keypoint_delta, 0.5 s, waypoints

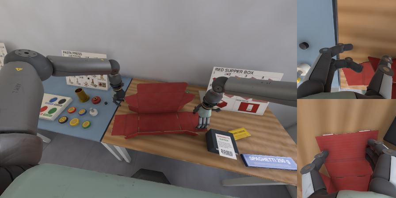R 340 607 357, 0 100 0, 2 0 -100, 98, tips 0 -58 144, 23 60 146, 0 58 146, -23 59 146. L -207 585 484, -4 100 1, 97 4 -24, 60, tips 0 99 130, 23 6 137, 0 22 97, -23 1 140. Base. Camera 626, 0 74 67, 100 0 0

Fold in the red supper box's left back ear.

R502520499502502491497498500t500500501i500499501m500499501r500496501 L494504497492500504500498496t500499500i500500501m500500500r500501499 B500500500
